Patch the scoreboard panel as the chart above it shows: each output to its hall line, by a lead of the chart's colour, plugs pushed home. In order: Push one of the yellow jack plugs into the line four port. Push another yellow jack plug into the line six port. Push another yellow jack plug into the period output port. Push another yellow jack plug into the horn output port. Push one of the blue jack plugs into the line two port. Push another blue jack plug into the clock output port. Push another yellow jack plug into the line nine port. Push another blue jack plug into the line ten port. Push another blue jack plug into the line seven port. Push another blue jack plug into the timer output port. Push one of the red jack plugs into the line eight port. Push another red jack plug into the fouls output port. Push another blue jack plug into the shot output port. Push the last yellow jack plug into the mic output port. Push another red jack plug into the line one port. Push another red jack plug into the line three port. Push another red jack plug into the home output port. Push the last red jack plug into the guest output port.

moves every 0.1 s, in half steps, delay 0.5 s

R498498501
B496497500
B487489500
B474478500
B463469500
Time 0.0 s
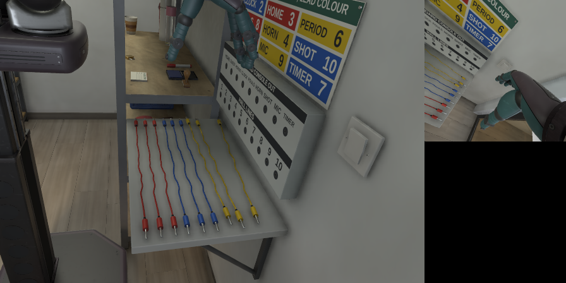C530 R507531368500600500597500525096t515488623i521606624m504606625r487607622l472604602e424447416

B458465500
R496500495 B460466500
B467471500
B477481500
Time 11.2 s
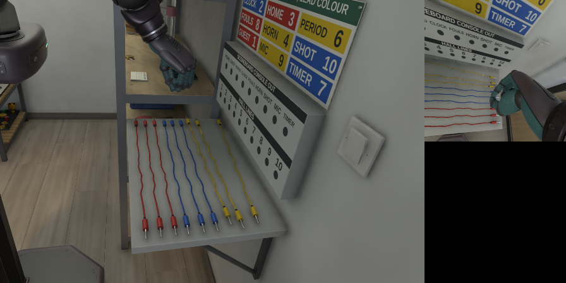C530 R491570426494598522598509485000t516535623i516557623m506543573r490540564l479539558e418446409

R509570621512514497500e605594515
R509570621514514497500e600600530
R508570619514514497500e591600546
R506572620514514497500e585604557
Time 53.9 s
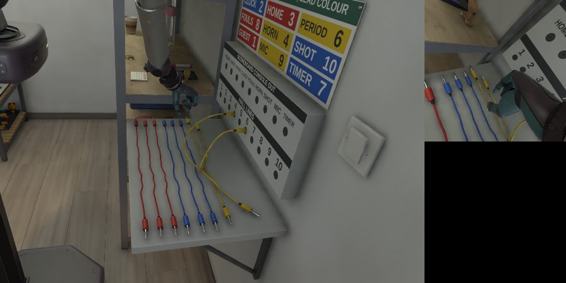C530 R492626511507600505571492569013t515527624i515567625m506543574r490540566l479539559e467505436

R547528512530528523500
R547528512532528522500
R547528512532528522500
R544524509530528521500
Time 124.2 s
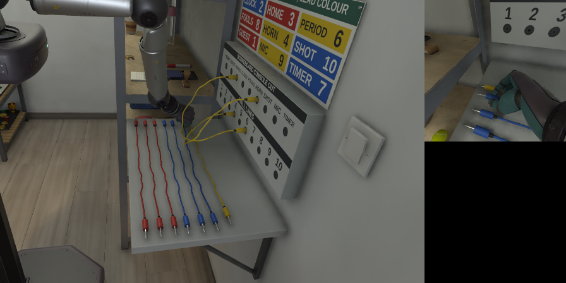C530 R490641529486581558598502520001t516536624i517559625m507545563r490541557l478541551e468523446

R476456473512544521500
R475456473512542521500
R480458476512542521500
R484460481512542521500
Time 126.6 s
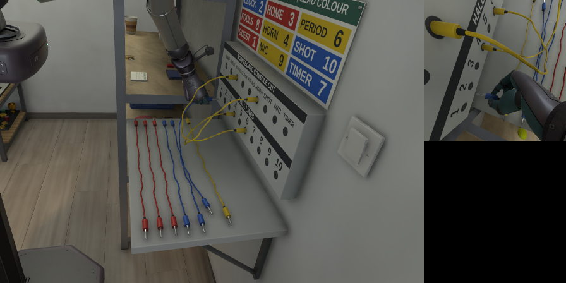C530 R515613521542563565521563425002t517535624i516559625m507545562r490543555l478542550e467508443

R508498499501504502500
R515498500501506502500
R518498502
R518498502
R513498501
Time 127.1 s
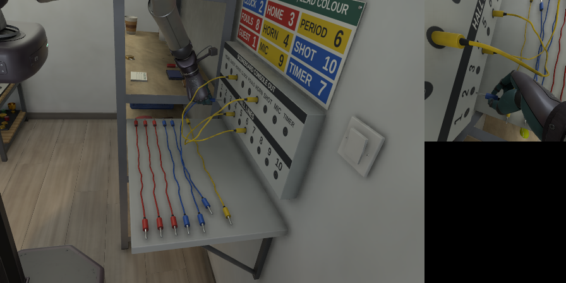C530 R516613520542563565520564425002t517535624i516559625m507545562r490543555l478542550e467509442

hold
hold
hold
hold
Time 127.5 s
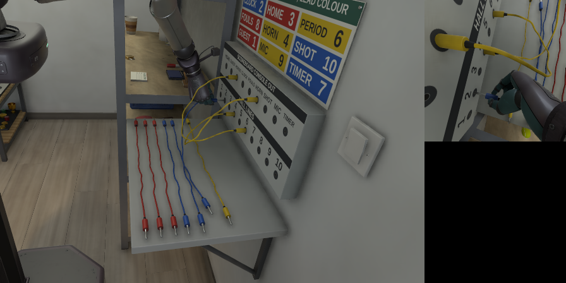C530 R519613521543563564517564425002t517535624i516559625m507545562r490543555l478542550e467510443

R504496500
R511496500
R516496502
R518498502
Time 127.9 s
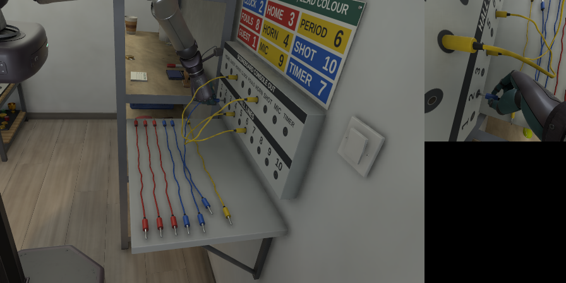C530 R520613521543563564517564425002t517535624i516559625m507545562r490543555l478542550e467511443

R518496502t504516494i502485494
R518496502t505519493i503481493
Rt505522491i504478491
Rt506525489i505475489
Rt506528488i506472487
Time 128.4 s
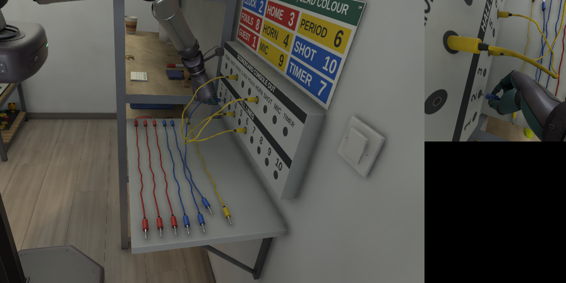C530 R522613522543564564517564425002t516535624i516559625m507545562r490543555l478542550e467512444

Rt506530485i506470484
hold
hold
hold
hold
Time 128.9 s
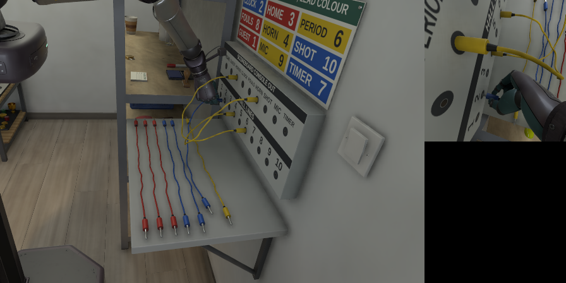C530 R524613522543564564517564425001t516536624i516559625m507545562r490543555l478542550e467513444

R502498499t504518493i503481492
R499500498t501503499i501497499
R493502498t500498500i500502500
R486502497t500496500i500503500
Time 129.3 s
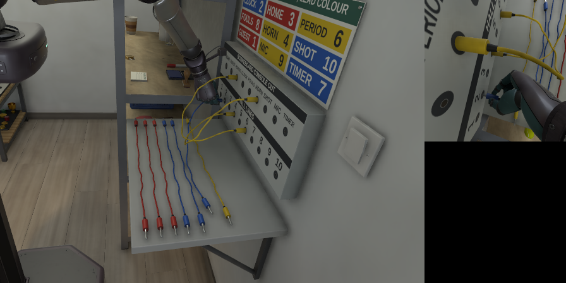C530 R524613522543564564517564425000t516536623i516559625m507545562r490543555l478542550e467513444

R474502493t500496500i500503500
R461500489
R468498489t500498500m500500502r500499502l500499501
Rt499498500m500499507r500498504l500499503
Rt499498501i499501500m500498508r500498507l501498506
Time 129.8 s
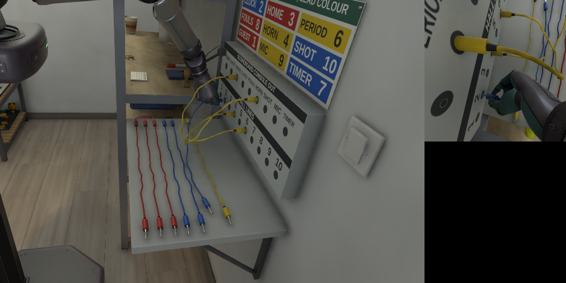C530 R523613522544563564517564425004t516534624i516561625m507545562r490543555l478542550e467512444

Rm499499504r500500505l501499504
Rm499500502r500500503l501498503
Rm500500502r500500502l501499503
Rt500506500i501495500m500500505r500499504l500499504
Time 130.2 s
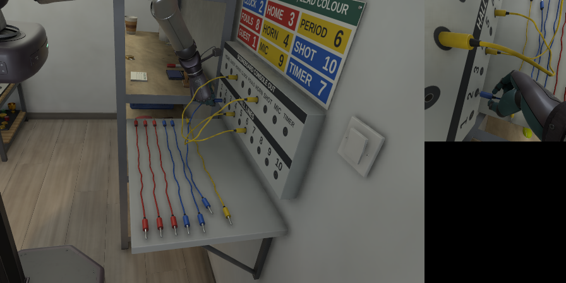C530 R518614521544563564517564425008t516531624i516563625m507545563r490542557l478542551e467510444

hold
Rt500506500
Rt500505500i500495500
Rt500505500
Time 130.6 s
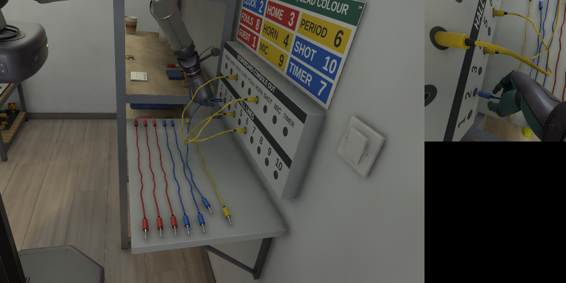C530 R518614521544563564517564425010t515529625i515564625m506543569r490541562l479539556e467510444

Rt500505500i500495500
Rt500505500
Rt500507498i501493498r500500499l501500499
Rt501515495i502485495m500500497r500500497l501500497
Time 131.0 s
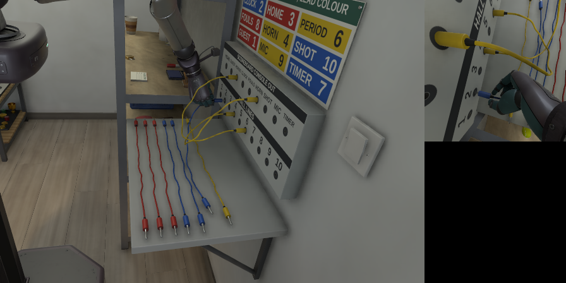C530 R518614521543563564517564425001t515535625i516560625m506543574r490540566l478539560e467510444

Rt502520492i504480492
R502498499m500500497r500500497l501500497
R511496500m500500497r500500497l501500497
R523494504m500500497
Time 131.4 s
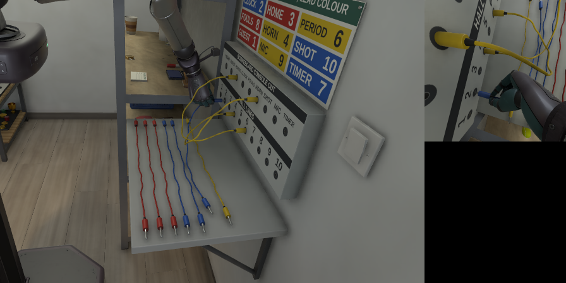C530 R518614521543563564517564425000t515538625i516557626m506543574r490540566l478539560e467510444

R533492507m500500497r500500497l500500498
R542492509i494484493m500500497r500500497l500500498
R545492510
R538494509m500500497r500501498l500501498
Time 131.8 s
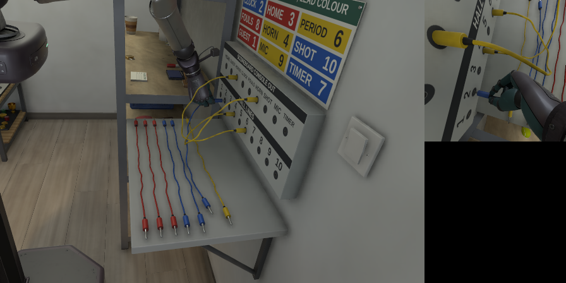C530 R517614521543564564517564425000t517539625i525554626m506543571r490540563l479539556e467510444

R531494507
R528496506501500497500
Rm500501498r499501498l500501499
hold
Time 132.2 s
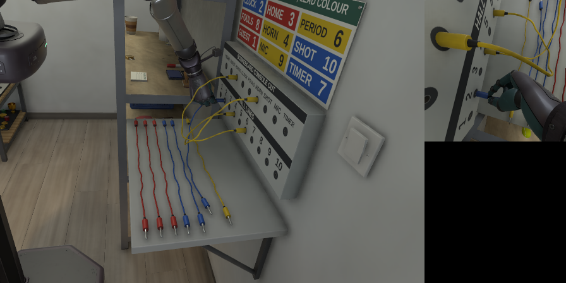C530 R521614521543564564516564425000t515538625i523553626m506543567r491540559l479539554e467512444

hold
R517496504t505517494i500485494m500500501r500501500
R507496502t504506497i499495497m500500505r500499504l501499503
R491492495t503493499i497507499m500498508r500498508l501499507
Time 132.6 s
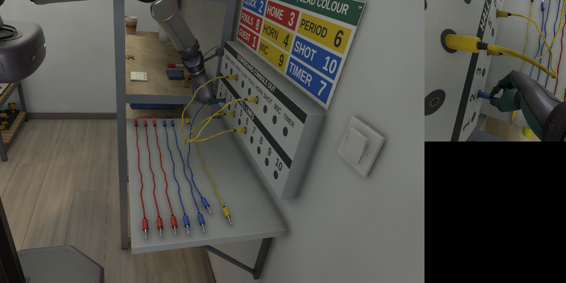C530 R521614521543565563516564424000t512539625i520553625m506544564r490542557l479540552e467513444

R475486486t502489499i496513500m500498508
R448480482497496499500t502489500i497514501m500500506l500499504
R424474482495490498500t501493501i498509501r500500502l500500502
R405472494490484495500t500498500i498502500r500500502l500500502
R395474507485478495500i499499500m500500501
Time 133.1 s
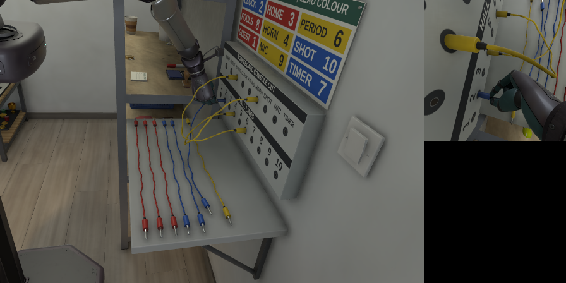C530 R521613521543564563516564425000t513537624i519555625m506543568r490541560l479540554e467511444

R389478518479472495500m500500501
R390478520476466494500
R406480502474464493500
R426480482472462494500
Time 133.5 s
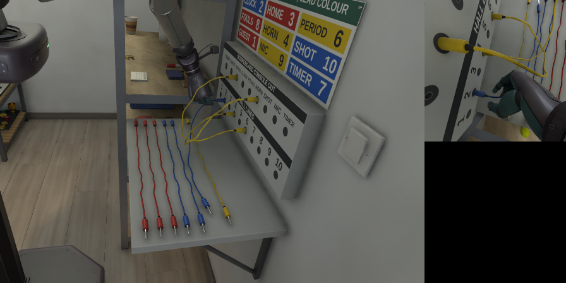C530 R513610519542565564519562424014t515527624i516568626m506543573r490540565l479539559e466504442

R453480452472462494500e489462487
R472480429471462496500
R485482413471462496500
R490482407470462495500
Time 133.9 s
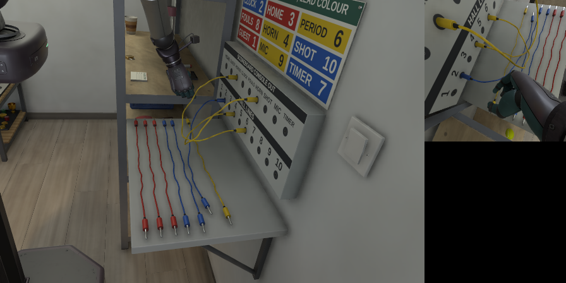C530 R493607522532572562536551422013t515527624i515567626m506543574r490540566l479539560e462496448

R493484406470462495500
R495486405470462495500
R499490404469462497500
R501494403469462497500
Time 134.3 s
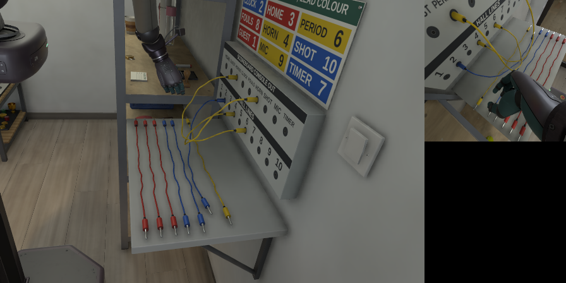C530 R486604514523580556553538424013t515527624i515567626m506543574r490540566l479539560e460489445

R505498403469462497500
R507502403468464495500
R510504404466464496500e490480469
R510506404466464496500
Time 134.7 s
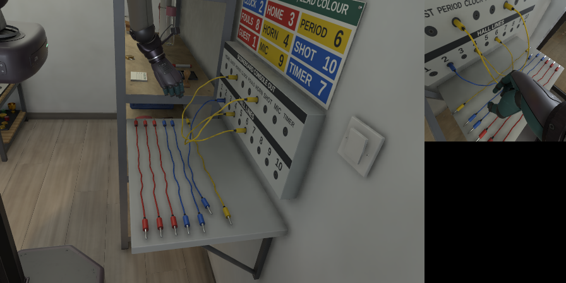C530 R485602498514588545570523432013t515527624i515567626m506543574r490540566l479539560e458481438

R512510405467464498500
R514514404467464498500
R517520407467464498500
R522524408464466497500
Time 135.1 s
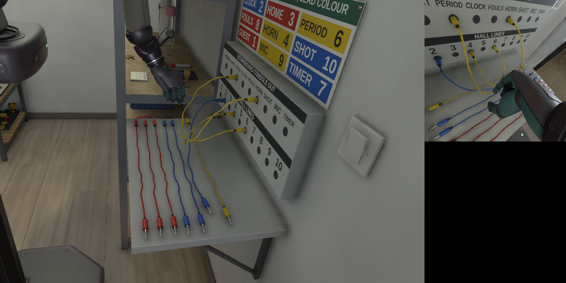C530 R486603480507596528585509448013t515527624i515567626m506543574r490540566l479539560e455476433

R524528409464466497500
R524530409464466497500
R527532410464466497500e518524485
R528534412464466497500
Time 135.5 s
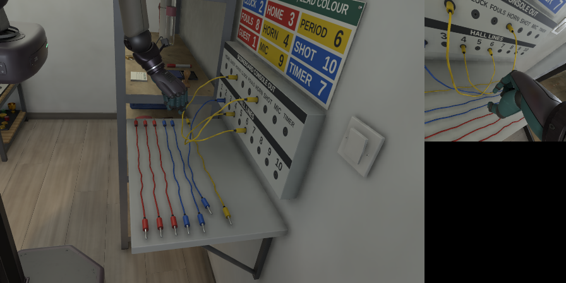C530 R488605465504599512593501464013t515527624i515567626m506543574r490540566l479539560e454474429

R531538415464468497500
R534544416463468497500
R534546418463468497500
R537550419463468497500
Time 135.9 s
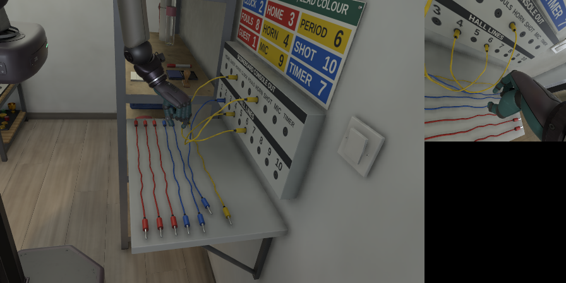C530 R492610449505600493599494485013t515527624i515567626m506543574r490540566l479539560e456476427

R539550425463468497500e528558500
R541554430465470499500
R545560444465470499500
R549566460467472498500
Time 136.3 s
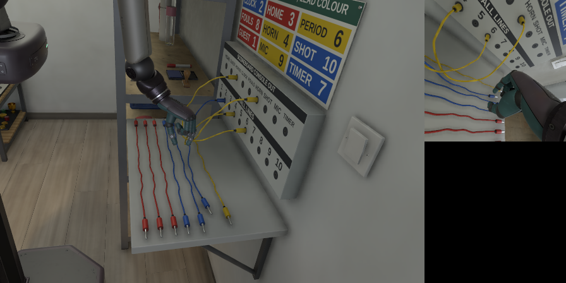C530 R498616434510596473599491505013t515527624i515567626m506543574r490540566l479539560e460483426

R550568478471476496500
R546564491475480497500
R535550497480486497500
R526536501487490499500
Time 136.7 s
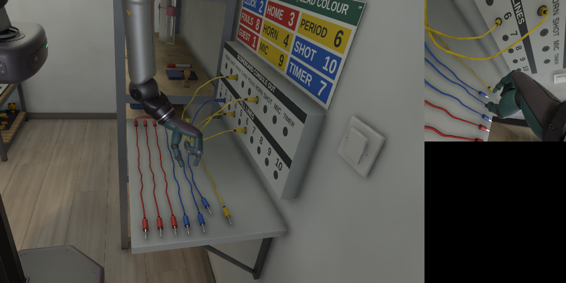C530 R505625421517588456597494525013t515527624i515567626m506543574r490540566l479539560e465493426

R513520499493494498500
R504508500
hold
hold
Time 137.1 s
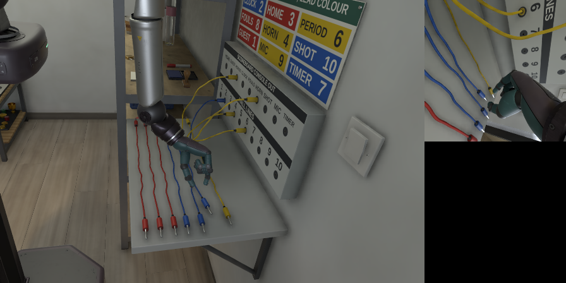C530 R514636417525580445592499539013t515527624i515567626m506543574r490540566l479539560e468507432

hold
hold
R506510493
R512522487500502500500
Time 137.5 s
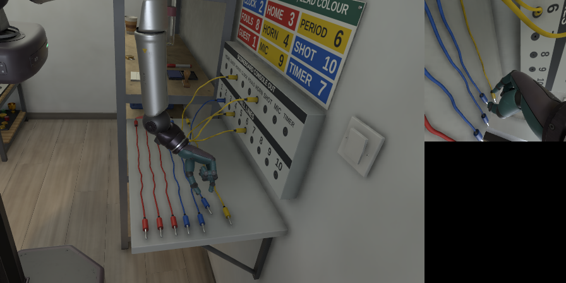C530 R517639417527577442591500542013t515527624i515567626m506543574r490540566l479539560e469510434

R515534483
R511538485e506538487
R506532489e505534490
R502524493e503528492
R501514497e501514497
Re501510497
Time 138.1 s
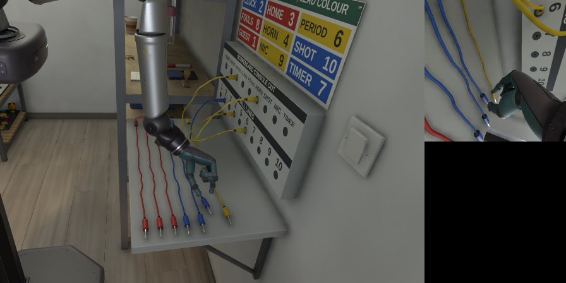C530 R518642416527577442591500542013t515527624i515567626m506543574r490540566l479539560e469513433

hold
R497500499
hold
Rt500500501
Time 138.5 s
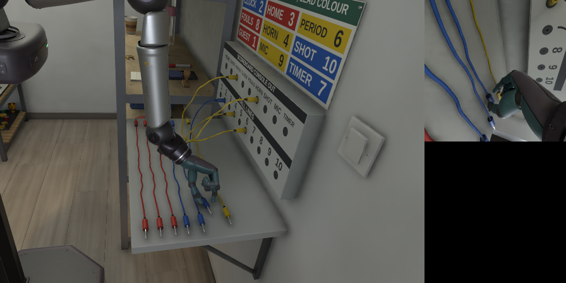C530 R519647414527577442591500542013t515527624i515567626m506543574r490540566l479539560e470518432

Rt500503501i500494500
Rt501504500i501494500
R497502499t501506500i501493500
Rt501506500i501493500
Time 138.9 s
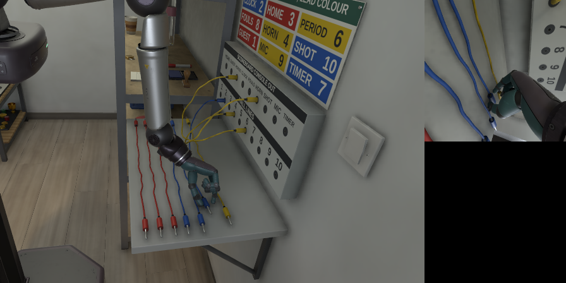C530 R520647414527577442591500542012t515527624i515566626m506543574r490540566l479539560e470518431

Ri501492500
Rt500505500i501491499
Rt501507498i502489497
Rt502520493i504478491m500500497r500501498l500500498
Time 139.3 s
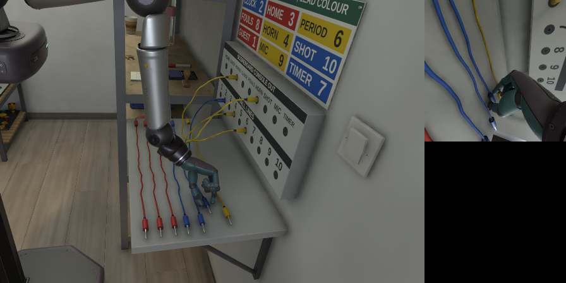C530 R520647414527577442591500542008t515530625i515563626m506543574r490540566l479539560e470518431

Rt504531486i507467483r500500497
Rt504533484i507465481m500500497r500500497l501500497
Rt504534484i507464481m500500497r500500497
Rt504533484m500500497r500500497l501501497
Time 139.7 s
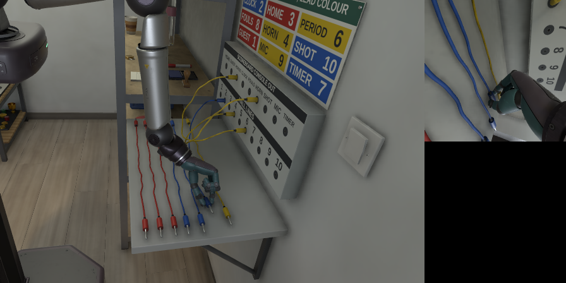C530 R520647414527577442591499542003t515533625i515560627m506543574r490540566l479539560e470518431

Rm500500497r500500497
Rm500500497r500500497l500500498
Rm500500497r500501497l500500498
hold
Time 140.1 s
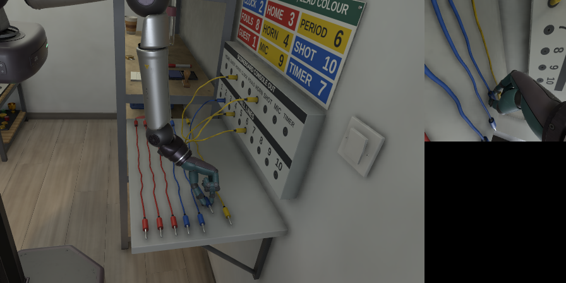C530 R520647414527577442591499542000t515536624i516558626m506543571r490540563l479539557e470518431

R495500498m500500497r500501498l500501498
R495488498
R493470498499498503500
R487442501498494505500t504530486i506466483m500501498r499501499l500501499
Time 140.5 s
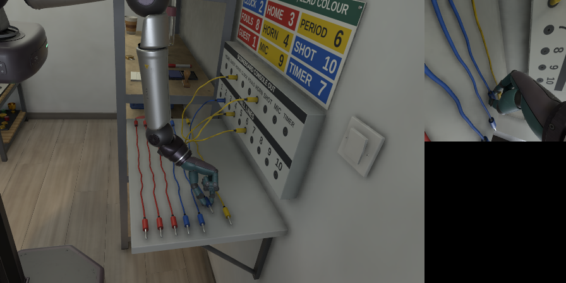C530 R520647414527577442591499542000t515536624i516559627m507544567r490541559l479540554e470518431

R478420504497490508500t503522491i505474488l500501498
R462404508494482511500t502516495i503480493m500501498r500501499
R449396511491476514500r500501499
R440394521488468520500t502517494e460376503
R437394531487464522500t502521492i503478491e450376504
